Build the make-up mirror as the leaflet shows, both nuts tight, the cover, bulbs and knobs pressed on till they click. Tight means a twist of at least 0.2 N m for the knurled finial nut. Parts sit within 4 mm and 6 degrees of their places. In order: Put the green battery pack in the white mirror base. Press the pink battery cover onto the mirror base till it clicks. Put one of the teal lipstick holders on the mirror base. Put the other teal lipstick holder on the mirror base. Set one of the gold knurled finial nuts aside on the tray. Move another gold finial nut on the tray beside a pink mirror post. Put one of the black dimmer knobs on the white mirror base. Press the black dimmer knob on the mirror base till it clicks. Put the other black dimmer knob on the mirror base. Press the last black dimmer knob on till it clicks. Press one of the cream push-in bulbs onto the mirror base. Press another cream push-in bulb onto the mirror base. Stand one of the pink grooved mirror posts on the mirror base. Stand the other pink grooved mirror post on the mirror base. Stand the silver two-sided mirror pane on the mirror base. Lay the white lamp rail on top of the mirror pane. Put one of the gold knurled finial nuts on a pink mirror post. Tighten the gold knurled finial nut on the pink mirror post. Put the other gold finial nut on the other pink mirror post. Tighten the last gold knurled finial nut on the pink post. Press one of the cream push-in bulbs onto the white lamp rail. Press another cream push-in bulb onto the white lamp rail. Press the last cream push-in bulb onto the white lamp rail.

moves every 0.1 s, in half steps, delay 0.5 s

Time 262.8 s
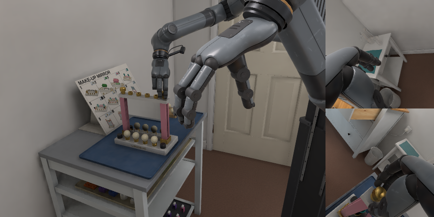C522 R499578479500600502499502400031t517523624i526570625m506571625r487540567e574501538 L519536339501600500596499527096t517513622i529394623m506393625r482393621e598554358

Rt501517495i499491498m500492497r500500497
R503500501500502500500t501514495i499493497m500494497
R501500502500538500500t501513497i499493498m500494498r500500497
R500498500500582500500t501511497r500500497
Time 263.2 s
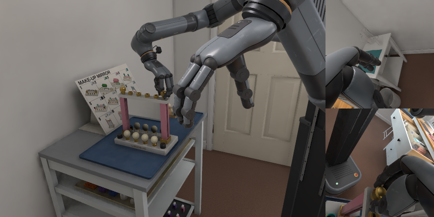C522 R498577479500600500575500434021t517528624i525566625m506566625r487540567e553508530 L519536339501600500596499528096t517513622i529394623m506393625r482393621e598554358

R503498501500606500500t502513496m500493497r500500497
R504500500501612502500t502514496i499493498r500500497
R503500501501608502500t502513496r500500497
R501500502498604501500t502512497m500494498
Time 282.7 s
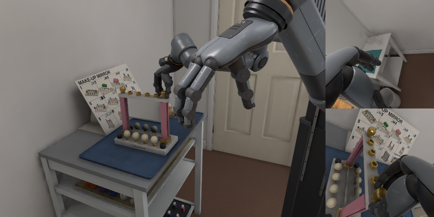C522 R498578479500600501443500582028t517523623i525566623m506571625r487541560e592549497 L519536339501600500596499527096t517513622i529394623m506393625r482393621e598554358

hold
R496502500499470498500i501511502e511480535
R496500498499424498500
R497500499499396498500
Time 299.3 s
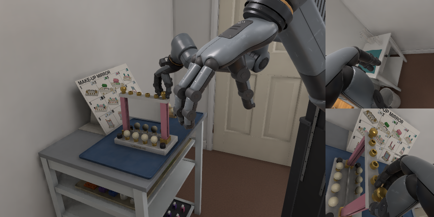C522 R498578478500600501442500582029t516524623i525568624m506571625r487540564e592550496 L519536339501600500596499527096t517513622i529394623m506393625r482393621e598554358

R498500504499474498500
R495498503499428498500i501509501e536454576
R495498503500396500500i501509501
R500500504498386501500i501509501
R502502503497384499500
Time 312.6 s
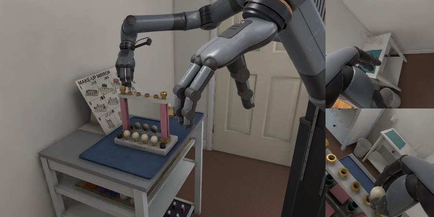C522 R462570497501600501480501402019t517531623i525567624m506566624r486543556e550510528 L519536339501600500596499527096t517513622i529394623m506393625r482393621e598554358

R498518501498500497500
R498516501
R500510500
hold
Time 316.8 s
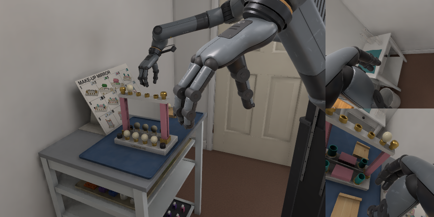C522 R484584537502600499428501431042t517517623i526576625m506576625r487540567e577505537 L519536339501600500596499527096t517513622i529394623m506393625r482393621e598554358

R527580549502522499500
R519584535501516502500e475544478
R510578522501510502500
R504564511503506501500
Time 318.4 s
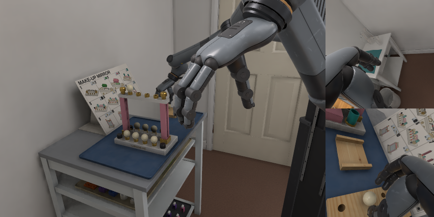C522 R499622565501600500405501468042t517517623i526576625m506576625r487540567e576525527 L519536339501600500596499527096t517513622i529394623m506393625r482393621e598554358

Rt500511500i499489500m500494499
R502502499t500508500i499495500m500494499
Rt501506499i500497499
Rt503521493i499489496m500488496r500500497
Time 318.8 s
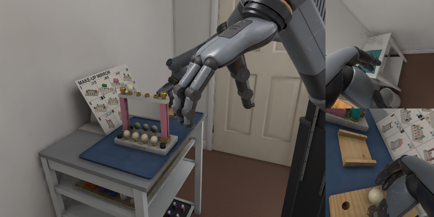C522 R499629565501600500405501468036t517520623i526573625m506572625r487540567e569528524 L519536339501600500596499527096t517513622i529394623m506393625r482393621e598554358

Rt505535485i499482493m500482492
Rt505537483i498481493m500482491r500500497
R500498500t505539481i498478492m500480490r500500497
R500486500t505539482r500500497
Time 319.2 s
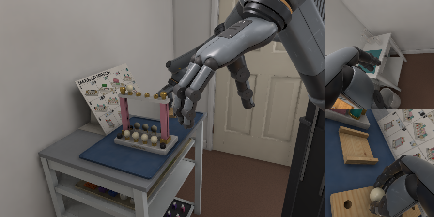C522 R499630564501600500405501468023t516526624i525566625m506565625r487540567e568529523 L519536339501600500596499527096t517513622i529394623m506393625r482393621e598554358

R498472501t505537483i498479492m500481491r500500497
R497452495500498500500t505535485i498481493m500482492r500500497
R494438485500494500500t505531487i499483494m500484493
R487430461500484500500t505528489i499485495m500486494r500501497e548456534
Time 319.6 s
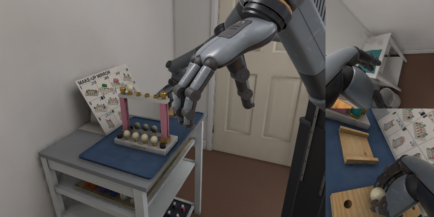C522 R499630565501600500405501468019t516528623i525565624m506563624r487540563e568529523 L519536339501600500596499527096t517513622i529394623m506393625r482393621e598554358

R478428439500474500500t504526491i499486496m500487495e534454531
R473434423498468501500t504525491i499487496m500488495e518462522
R470440418498466501500t504524492r500501499
R467442417500466500500t504523492i499487496
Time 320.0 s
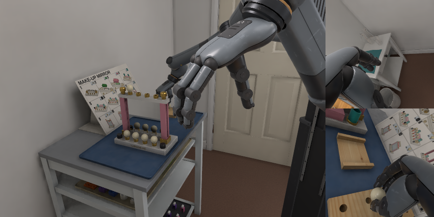C522 R499622564501600500406501467019t516528623i525564624m506563624r487540560e575526526 L519536339501600500596499527096t517513622i529394623m506393625r482393621e598554358

R467442417499466498500r500501499
R469442416497464499500t503524492
R469442416498464501500t503527490i499485495m500487495r500501500
R467442417500466500500t503528490
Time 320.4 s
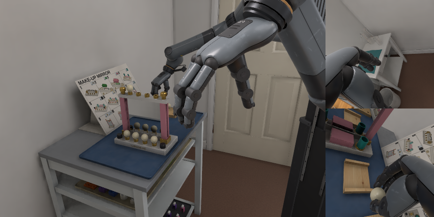C522 R494607550501600501414501449019t516528623i525565625m506563625r487541557e583517533 L519536339501600500596499527096t517513622i529394623m506393625r482393621e598554358

R467442417499466498500e461480505
R467442417497466499500e457482502
R469442416498466501500
R469442416500466500500
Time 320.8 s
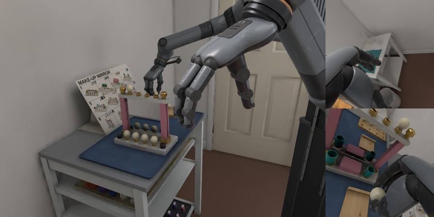C522 R487594532501600501431501428019t517528623i525565625m506563624r486542556e581511535 L519536339501600500596499527096t517513622i529394623m506393625r482393621e598554358

R471444420500466500500
R474450432500470500500
R478462443499476498500
R485486463497486499500
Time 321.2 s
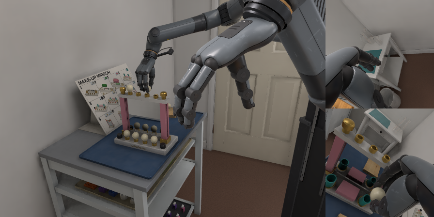C522 R479582513501600501452501412019t516528623i525564625m506563625r486543556e573507536 L519536339501600500596499527096t517513622i529394623m506393625r482393621e598554358

R492506479498492501500
R498510492
hold
hold
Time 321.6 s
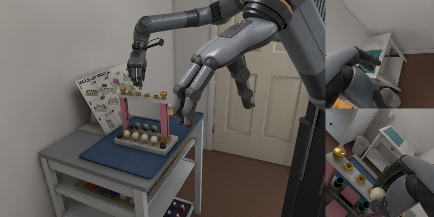C522 R473570497501600501475501403019t516528623i525564625m506563625r486543556e563505535 L519536339501600500596499527096t517513622i529394623m506393625r482393621e598554358

hold
R501500497505500497500
R501502497510500494500
R498504497513500495500
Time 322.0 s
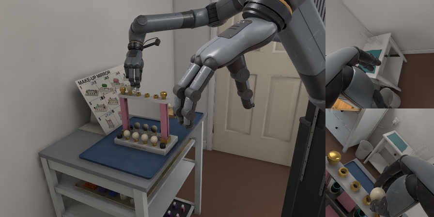C522 R472570493501600501481501402019t516528623i525564625m506563625r486543556e558507533 L519536339501600500596499527096t517513622i529394623m506393625r482393621e598554358

R497504495515500494500
R499504494515500494500
R500506496514500492500
R501512497509500495500
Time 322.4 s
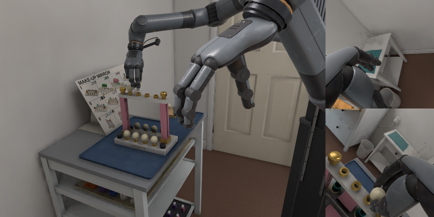C522 R472571493502600503480504402019t516528623i525564625m506563625r486543556e558507532 L519536339501600500596499527096t517513622i529394623m506393625r482393621e598554358

R500518500
hold
R502504499
hold
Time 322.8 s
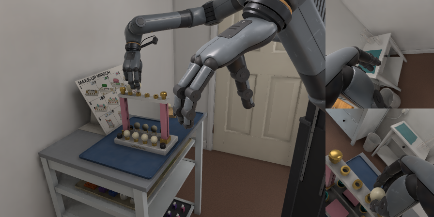C522 R472572492507599514481515403019t516528623i525564625m506563625r486543556e554506532 L519536339501600500596499527096t517513622i529394623m506393625r482393621e598554358

hold
R500508500
R500516500t504527491
R500518500
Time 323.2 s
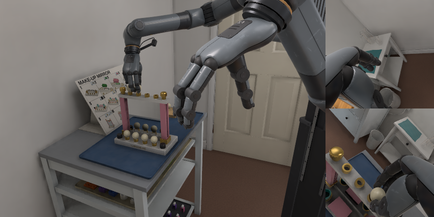C522 R472574492509598517481518403019t516528623i525564625m506563625r486543556e553506531 L519536339501600500596499527096t517513622i529394623m506393625r482393621e598554358

R501522502
R501522502
Rt504528490i499488496m500490496
R502510499
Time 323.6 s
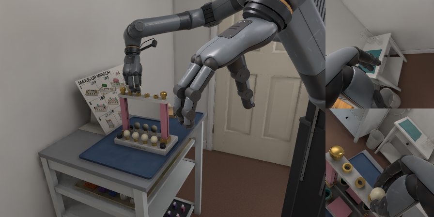C522 R471575492508598517481518403019t516528623i525564625m506562625r486543556e552507530 L519536339501600500596499527096t517513622i529394623m506393625r482393621e598554358

R503502501i499487496m500487494
R501494502t504529490i499486496
R502490499
R501488497
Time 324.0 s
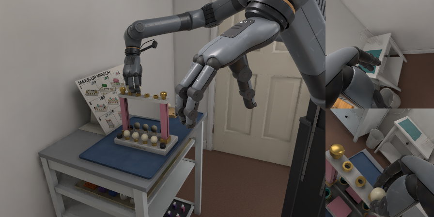C522 R471576492508598517481518403019t516527623i525563624m506561624r486543556e552508530 L520536339501600500596500527096t517513622i529394623m506393625r482393621e598554358

Rt503527491i499486495m500487494
Rt503524492i499486495m500488494
Rt503522493i499487496m500488495
Rt503521493i499488496m500489495
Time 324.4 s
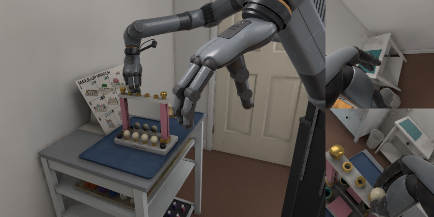C522 R471576492509598517481518403019t516527623i525564625m506562625r486543556e552507530 L519536340501600500596499527096t517513622i529394623m506393625r482393621e598554358

R500494500t502516495i499491497m500492496
R502496499t500506499i500497499m500497499
R502498499t500499500i500501500m500501500
R502498499t500499500i500501500m500501500
R502498499t500499500i500501500m500501500
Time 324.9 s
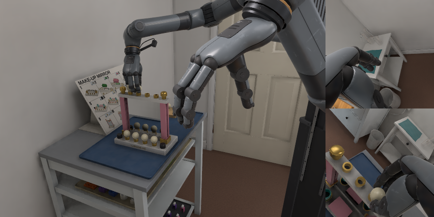C522 R471575492509598517481518403019t516527623i525564625m506562625r486543556e552507530 L519536340501600500596499527096t517513622i529394623m506393625r482393621e598554358

Rt500498500i500502500m500501499
R502498499t500495500i500505500m500506499r500499502
R503488501t500493500i501507500m500511499r500499505
R502474503t500499500i500501500m500505500r500499505
R506460510500504500500t501497500i500504500m500505500r500499505e508470514
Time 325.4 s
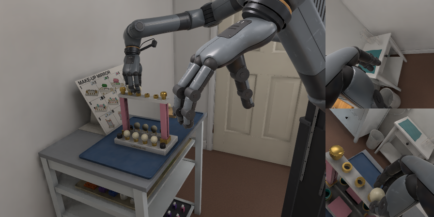C522 R471575492508598517481518403024t516525624i525566625m506564626r486543556e552507530 L519536339501600500596499527096t517513622i529394623m506393625r482393621e598554358

R515454521500508500500t501498500i500504500m500503500r500499505
R530478547498518501500r500499504
R543508572498528504500r500499503
R548528585496530505500
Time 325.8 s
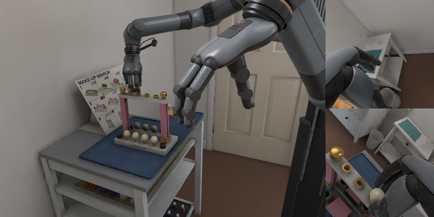C522 R471574492508598517481518403033t516521624i526571625m506570625r487542559e553506531 L519536339501600500596499527096t517513622i529394623m506393625r482393621e598554358

R549536587496532505500
R548540585498532504500
R546538582498530504500
R548538581498530504500
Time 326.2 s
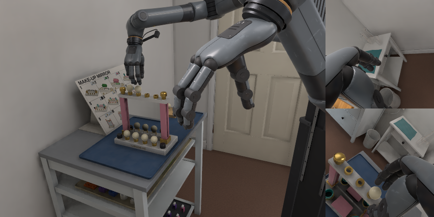C522 R475566498509598516474517405041t517518624i526576625m506576625r487541565e558499535 L519536339501600500596499527096t517513622i529394623m506393625r482393621e598554358

R549540583498532504500
R550540584499532505500e558510496
R550538584499532505500e554510494
R550538584498532504500e546516491
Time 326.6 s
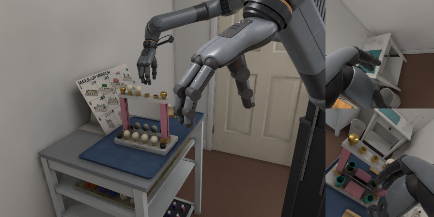C522 R486573516508599511451513414042t517518624i526576625m506576625r487540566e575497539 L519536340501600500596499527096t517513622i529394623m506393625r482393621e598554358

R548540581498530504500e538520489
R545540580498530504500e531526486
R545544580498530504500e524528486
R544556574499528505500e514532485
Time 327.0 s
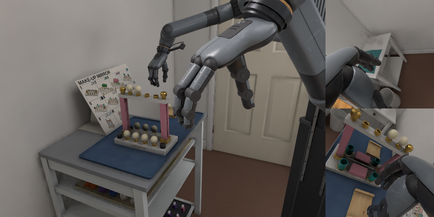C522 R498583537506600506429509430042t517518624i526576625m506576625r487540566e592501539 L519536339501600500596499527096t517513622i529394623m506393625r482393621e598554358

R540566567499526505500
R530576554499520503500
R522584538498514501500
R513578522501510502500
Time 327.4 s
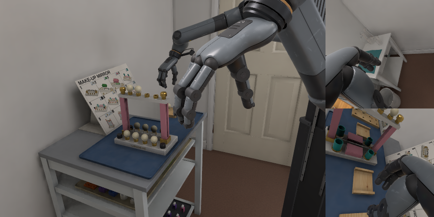C522 R507591553505600503416505446042t517518624i526576625m506576625r487540566e598505536 L519536339501600500596499527096t517513622i529394623m506393625r482393621e598554358

R505564513503506501500
R503546505
R501530502
R500514500
